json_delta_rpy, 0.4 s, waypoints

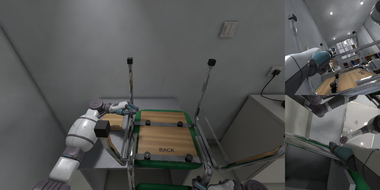R 499 -272 673, 75 57 -34, -53 82 21, 0, tips 77 121 97, 32 68 105, 7 61 91. L 718 36 877, -25 -78 -57, -8 60 -80, 0, tips 77 -121 97, 32 -62 86, 7 -62 89. Base. Head 0 35. Camera 228 0 1397, 81 0 -58, 0 -100 0

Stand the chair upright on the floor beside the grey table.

{"right": {"position": {"x": -2.0, "y": 4.0, "z": 0.0}, "rotation": {"roll": -0.1, "pitch": 0.0, "yaw": -0.6}, "thumb": {"thumb_x": 6.7, "thumb_y": -3.5, "thumb_z": 1.5}, "index": {"index_x": 0.0, "index_y": -5.1, "index_z": -7.2}, "middle": {"middle_x": 0.0, "middle_y": -1.1, "middle_z": -8.4}}, "left": {"position": {"x": 0.1, "y": -0.5, "z": -0.3}, "thumb": {"thumb_x": -5.0, "thumb_y": -1.7, "thumb_z": -1.3}, "index": {"index_x": 0.1, "index_y": 0.1, "index_z": -4.1}, "middle": {"middle_x": 0.0, "middle_y": 0.0, "middle_z": -5.8}}, "base": {"forward": -0.7, "left": 0.0, "turn_left": 0.0}}
